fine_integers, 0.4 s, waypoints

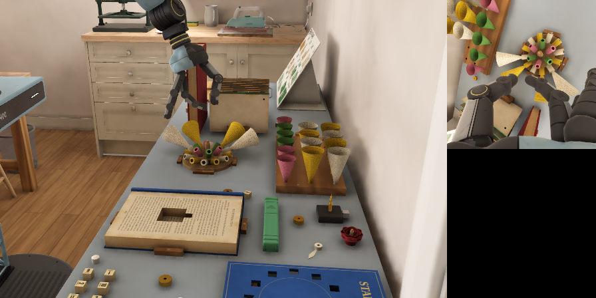R 724 91 986, 42 -20 -89, -89 -27 -36, 14, tips 0 -20 175, 30 125 157, 0 17 178, -30 124 157. Base. Camera 830 -1224 1379, -4 92 -38, 100 4 0
72376,9129,98624,-23193,18303,-7089,1392,0,-1977,17536,3034,12450,15691,0,1745,17774,-3034,12445,15726,0,0,0

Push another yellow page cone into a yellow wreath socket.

84687,7925,100002,-15046,23414,-5149,1416,0,-2040,17532,3034,12484,15754,0,1756,17769,-3034,12444,15751,0,0,-4
